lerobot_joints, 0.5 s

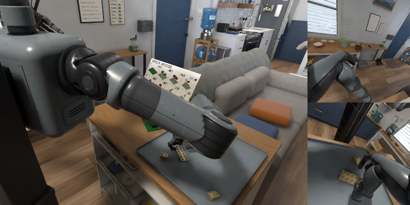R joints 0 72 -20 103 104 -82 -104, 368 -377 33, 1 0 -100, -43 90 -1, 27, tips 17 16 107, 27 76 109, 6 43 74, -13 40 67. L joints -28 78 64 134 -111 84 -73, 440 349 467, 66 -33 -67, -41 -91 5, 96, tips 17 13 122, 29 -106 123, 6 -107 125, -18 -107 121. Torso joints 755. Base. Camera -263 -501 617, 81 34 -48, 41 -91 4
{"right_j1.pos": 0.2, "right_j2.pos": 71.5, "right_j3.pos": -19.7, "right_j4.pos": 102.7, "right_j5.pos": 103.8, "right_j6.pos": -82.2, "right_j7.pos": -103.7, "right_grip.pos": 28, "right_thumb_x.pos": 16.9, "right_thumb_y.pos": 16.3, "right_thumb_z.pos": 107.4, "right_index_x.pos": 26.7, "right_index_y.pos": 76.3, "right_index_z.pos": 108.6, "right_middle_x.pos": 5.6, "right_middle_y.pos": 43.4, "right_middle_z.pos": 74.5, "right_ring_x.pos": -13.1, "right_ring_y.pos": 40.5, "right_ring_z.pos": 66.6, "left_j1.pos": -27.7, "left_j2.pos": 77.9, "left_j3.pos": 64.1, "left_j4.pos": 134.3, "left_j5.pos": -111.0, "left_j6.pos": 84.0, "left_j7.pos": -72.8, "left_grip.pos": 100, "left_thumb_x.pos": 16.8, "left_thumb_y.pos": 12.6, "left_thumb_z.pos": 122.0, "left_index_x.pos": 29.1, "left_index_y.pos": -106.0, "left_index_z.pos": 123.5, "left_middle_x.pos": 5.6, "left_middle_y.pos": -106.9, "left_middle_z.pos": 124.6, "left_ring_x.pos": -18.0, "left_ring_y.pos": -107.0, "left_ring_z.pos": 121.0, "t1.pos": 754.6, "forward.pos": 0.0, "left.pos": 0.0, "turn_left.pos": 0.0}

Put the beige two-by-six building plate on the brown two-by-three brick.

{"right_j1.pos": 2.4, "right_j2.pos": 67.5, "right_j3.pos": -23.0, "right_j4.pos": 97.6, "right_j5.pos": 101.1, "right_j6.pos": -82.3, "right_j7.pos": -106.2, "right_grip.pos": 29, "right_thumb_x.pos": 17.0, "right_thumb_y.pos": 16.4, "right_thumb_z.pos": 107.4, "right_index_x.pos": 26.7, "right_index_y.pos": 76.4, "right_index_z.pos": 108.6, "right_middle_x.pos": 5.6, "right_middle_y.pos": 43.7, "right_middle_z.pos": 74.2, "right_ring_x.pos": -13.3, "right_ring_y.pos": 40.5, "right_ring_z.pos": 66.1, "left_j1.pos": -27.8, "left_j2.pos": 77.8, "left_j3.pos": 64.2, "left_j4.pos": 134.4, "left_j5.pos": -111.0, "left_j6.pos": 84.0, "left_j7.pos": -72.9, "left_grip.pos": 100, "left_thumb_x.pos": 16.8, "left_thumb_y.pos": 12.6, "left_thumb_z.pos": 122.0, "left_index_x.pos": 29.1, "left_index_y.pos": -105.9, "left_index_z.pos": 123.5, "left_middle_x.pos": 5.6, "left_middle_y.pos": -106.9, "left_middle_z.pos": 124.6, "left_ring_x.pos": -18.0, "left_ring_y.pos": -107.0, "left_ring_z.pos": 121.0, "t1.pos": 754.6, "forward.pos": 0.0, "left.pos": -0.1, "turn_left.pos": 0.0}
